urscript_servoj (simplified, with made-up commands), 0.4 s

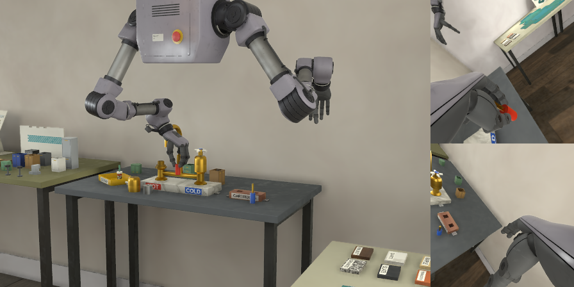R joints -8 38 133 45 -79 -4, 410 -306 359, 0 0 -100, 85 53 0, 96, tips 15 -12 123, 26 105 124, 5 106 125, -16 106 122, -40 102 103. L joints -33 12 124 48 -80 -76, 199 201 160, 0 -3 -100, -17 98 -3, 14, tips 15 -31 124, 22 -60 125, 5 -59 125, -12 -42 56, -28 -40 51. Torso joints 713. Base. Camera -1467 -1255 561, 79 60 -14, 60 -80 0
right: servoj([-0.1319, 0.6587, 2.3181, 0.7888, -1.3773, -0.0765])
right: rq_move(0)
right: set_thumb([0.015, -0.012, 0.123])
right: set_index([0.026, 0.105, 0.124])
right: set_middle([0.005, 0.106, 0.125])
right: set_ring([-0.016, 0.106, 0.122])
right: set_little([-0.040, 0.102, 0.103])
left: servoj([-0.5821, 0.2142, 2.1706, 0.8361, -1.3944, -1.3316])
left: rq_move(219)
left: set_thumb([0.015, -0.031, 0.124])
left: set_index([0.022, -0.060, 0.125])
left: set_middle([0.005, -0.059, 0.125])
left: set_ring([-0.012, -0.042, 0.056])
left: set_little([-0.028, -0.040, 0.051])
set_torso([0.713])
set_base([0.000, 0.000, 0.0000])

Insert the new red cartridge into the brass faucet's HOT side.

right: servoj([-0.1376, 0.6761, 2.3183, 0.7962, -1.3634, -0.0698])
left: servoj([-0.5807, 0.2022, 2.1707, 0.8290, -1.4003, -1.3356])
left: rq_move(254)
left: set_thumb([0.017, -0.052, 0.117])
left: set_index([0.021, -0.049, 0.121])
left: set_middle([0.005, -0.049, 0.121])
left: set_little([-0.027, -0.039, 0.052])
set_base([-0.022, 0.074, 0.1690])
